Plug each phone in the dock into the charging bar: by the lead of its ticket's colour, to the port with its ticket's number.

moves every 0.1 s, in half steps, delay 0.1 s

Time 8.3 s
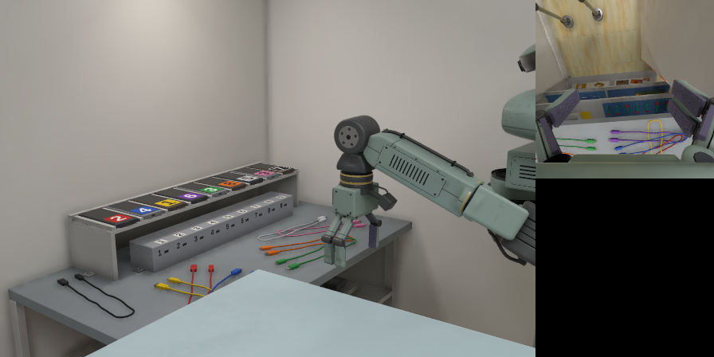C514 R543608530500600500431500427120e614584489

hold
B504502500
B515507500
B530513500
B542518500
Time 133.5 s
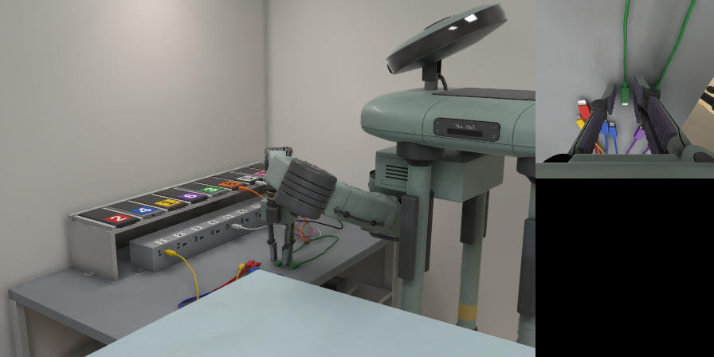C514 R508638609500600500590500456025e518570519

hold
R500500500500500500475
hold
hold
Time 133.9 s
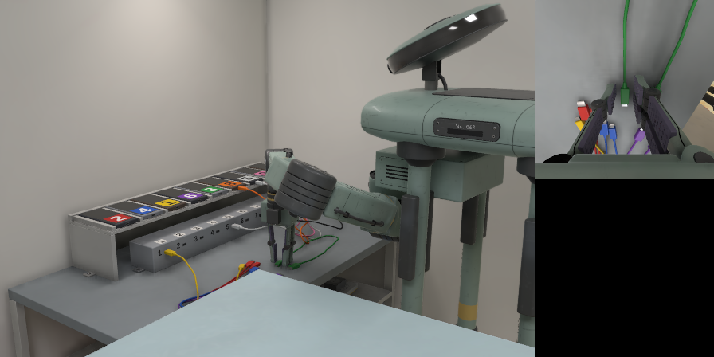C514 R507638609500600500590500456022e518571519

hold
hold
hold
hold
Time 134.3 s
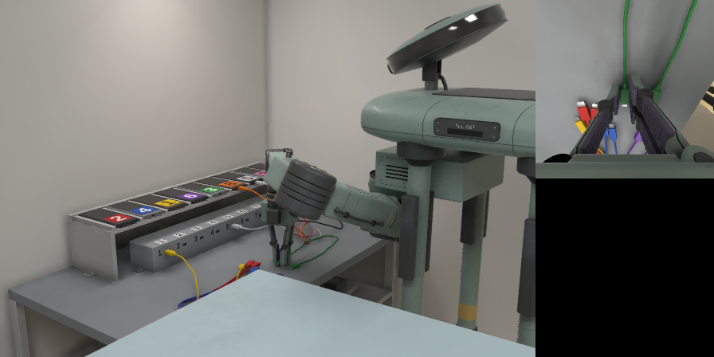C514 R507638609500600500590500456012e518571519

hold
hold
hold
R500472502
R498448502500506500500
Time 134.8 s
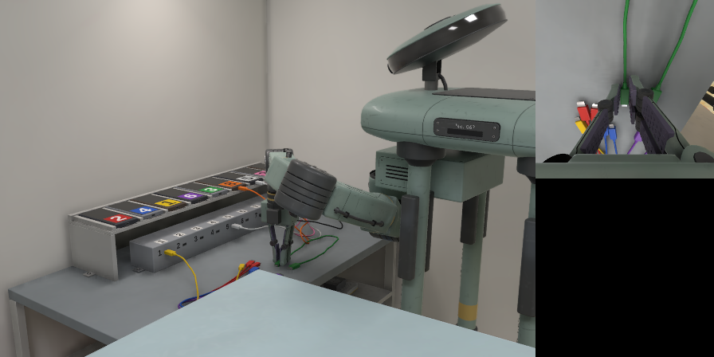C514 R507636609500600500590500456012e518570519

R497444505500518500500e503484507
R491454512500530500500
R488462520500536500500
R484468525500536500500
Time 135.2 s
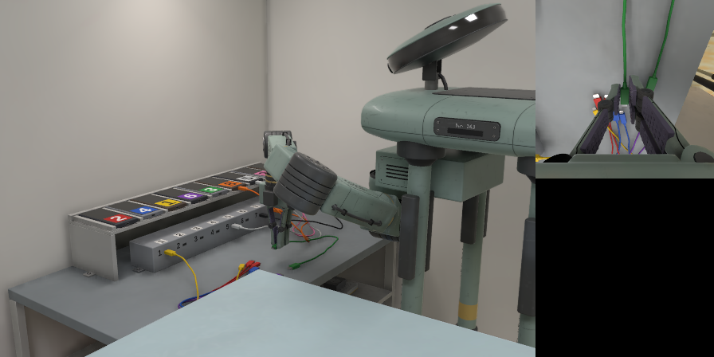C514 R506626611500600500582500442012e518568520

R480472528500536500500
R479478532500536500500
R476480534500536500500
R476482536500536502500
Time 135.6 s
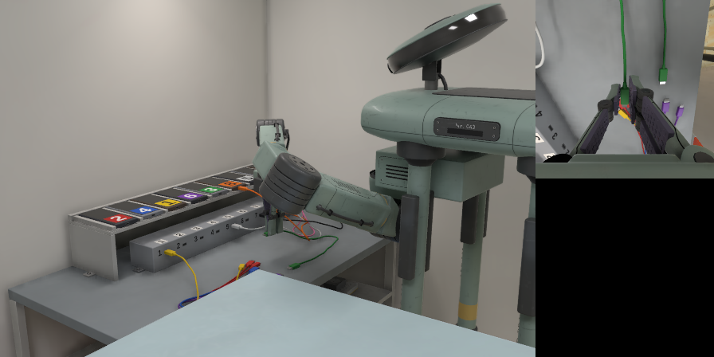C514 R502620617500600500563500422012e511569527

R476484536500538502500
R476486534500536500500e474502537
R476486534500536500500e476502536
R476484536502536502500e476506538
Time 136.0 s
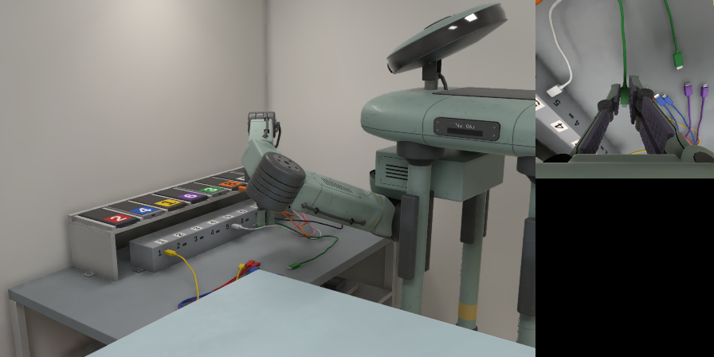C514 R496616626500600500535499406012e503571537

R476484536502536502500e478506538
R476482536500536500500
R476484536500536500500
R476484534500536502500
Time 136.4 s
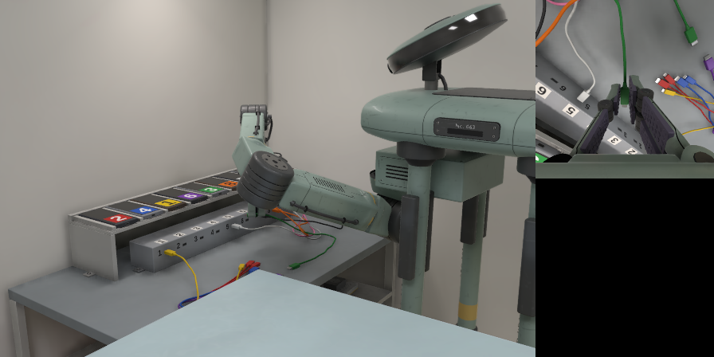C514 R490612634500600500508500400012e498572546

R476484536500536502500
R476484536500536500500
R476484534502536500500
R476484534502536502500e488500536
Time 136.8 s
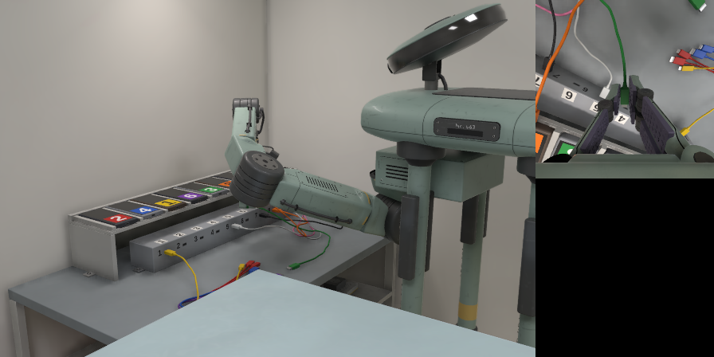C514 R485609641500600500480500402012e494574555

R476484536500536502500e490498539
R476486536500536500500e489502541
R474490533500536500500e492502539
R470492535502536502500
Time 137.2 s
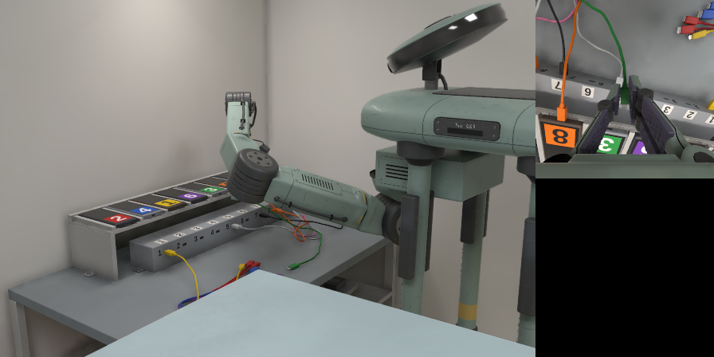C514 R480606648500600500457500410012e492574562

R469500532502530502500
R472506527500522500500
R482504517500512500500
hold
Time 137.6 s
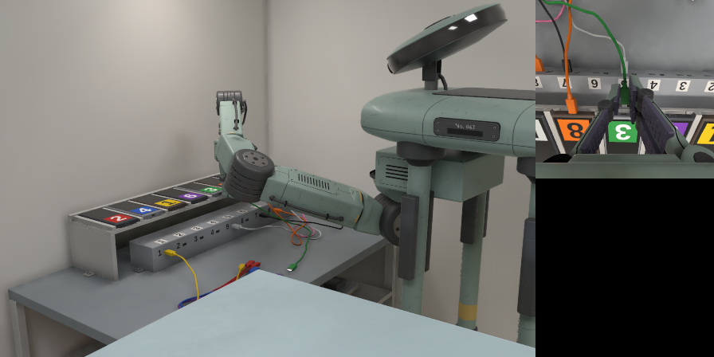C514 R474606655500600500439500420012e490576571

R500500500
hold
hold
R493500505
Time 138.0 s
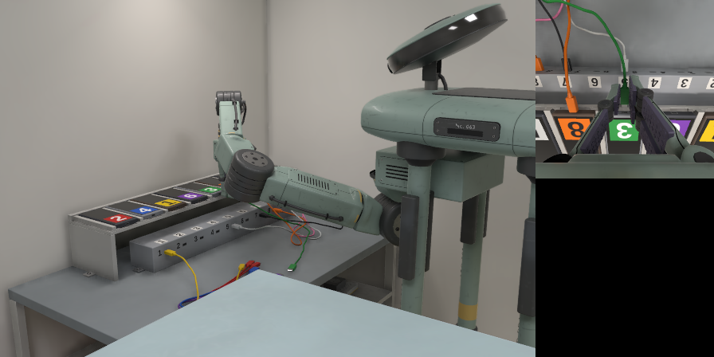C514 R474606655499600501439500420012e490576571

R488500510
R488500510
R490500508
R490500508
